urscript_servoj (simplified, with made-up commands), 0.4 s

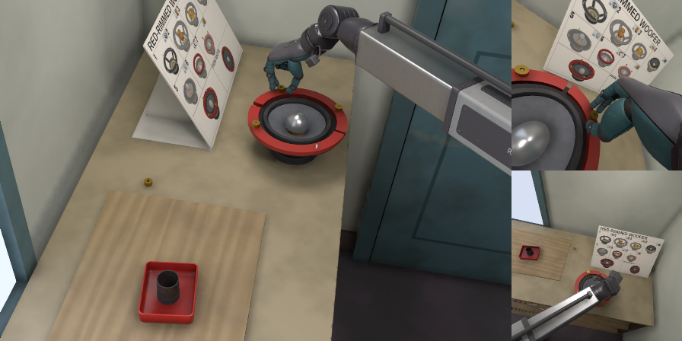R joints 34 85 230 19 -54 -35, 742 -397 117, -2 -1 -100, 99 -11 -2, 23, tips 15 28 122, 24 66 123, 6 66 122, -8 31 78, -18 32 70. Torso joints 703. Base. Camera 383 818 1059, 23 -68 -70, -92 -37 7
servoj([0.5974, 1.4806, 0.230, 0.3341, -0.9366, -0.6138])
rq_move(192)
set_thumb([0.015, 0.028, 0.122])
set_index([0.024, 0.066, 0.123])
set_middle([0.006, 0.066, 0.122])
set_ring([-0.008, 0.031, 0.078])
set_little([-0.018, 0.032, 0.070])
set_torso([0.703])
set_base([0.000, 0.000, 0.0000])

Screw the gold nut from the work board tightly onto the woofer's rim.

servoj([0.6613, 1.4864, 0.312, 0.6397, -1.4083, -1.4813])
set_thumb([0.014, 0.028, 0.121])
set_index([0.024, 0.067, 0.123])
set_middle([0.006, 0.066, 0.123])
set_little([-0.018, 0.033, 0.070])
set_base([0.000, 0.000, -0.0001])
